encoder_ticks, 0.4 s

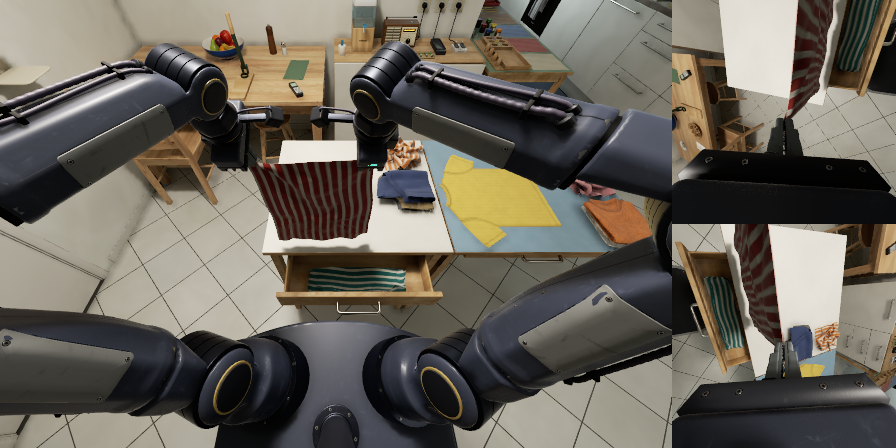R joints -24 14 18 95 -38 68 -40, 450 -61 1214, 42 0 -91, 91 0 42, 2. L joints -16 2 6 100 -31 64 -62, 449 182 1214, 42 0 -91, -91 0 -42, 2. Torso joints 571. Base. Head 0 56. Camera 43 0 1572, 56 0 -83, 0 -100 0
1776,2207,2248,3131,1615,2825,1589,2,1861,2072,2117,3189,1700,2771,1346,2,571,0,0,2048,2047,2686

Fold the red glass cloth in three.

1784,2214,2239,3185,1597,2767,1617,0,1872,2079,2108,3245,1686,2706,1365,0,571,0,0,2048,2047,2686
